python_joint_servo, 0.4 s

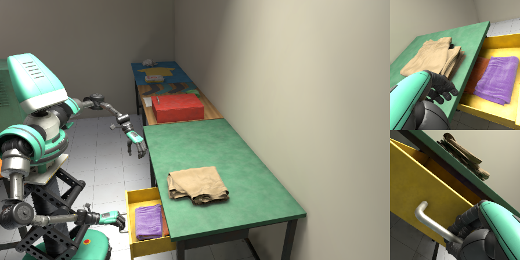R joints 27 53 -79 101 -60 -38 115, 432 -132 683, 48 18 -86, 81 29 51, 0, tips 15 40 123, 24 47 123, 5 47 122, -12 51 120, -29 53 109. L joints 67 74 -69 125 71 -46 27, 453 164 940, -1 -19 -98, -87 48 -8, 60, tips 15 -9 125, 21 -84 125, 4 -84 125, -13 -85 122, -28 -86 109. Torso joints 259. Base. Camera 874 -1351 1841, -4 90 -43, 100 5 1
right.servo_j([0.476, 0.917, -1.383, 1.770, -1.041, -0.663, 2.009])
right.gripper.move(0.000)
right.move_thumb(0.015, 0.040, 0.123)
right.move_index(0.024, 0.047, 0.123)
right.move_middle(0.005, 0.047, 0.122)
right.move_ring(-0.012, 0.051, 0.120)
right.move_little(-0.029, 0.053, 0.109)
left.servo_j([1.163, 1.300, -1.201, 2.188, 1.239, -0.808, 0.474])
left.gripper.move(0.060)
left.move_thumb(0.015, -0.009, 0.125)
left.move_index(0.021, -0.084, 0.125)
left.move_middle(0.004, -0.084, 0.125)
left.move_ring(-0.013, -0.085, 0.122)
left.move_little(-0.028, -0.086, 0.109)
torso.move(0.259)
base.move(0.000, 0.000, 0.000)

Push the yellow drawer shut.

right.servo_j([0.557, 0.819, -1.352, 1.659, -0.942, -0.593, 1.941])
right.move_thumb(0.018, 0.071, 0.107)
right.move_index(0.019, 0.035, 0.117)
right.move_middle(0.005, 0.045, 0.121)
right.move_little(-0.027, 0.049, 0.109)
left.servo_j([1.162, 1.299, -1.202, 2.185, 1.241, -0.806, 0.471])
left.move_thumb(0.015, -0.010, 0.125)
left.move_middle(0.004, -0.085, 0.125)
left.move_little(-0.027, -0.086, 0.109)
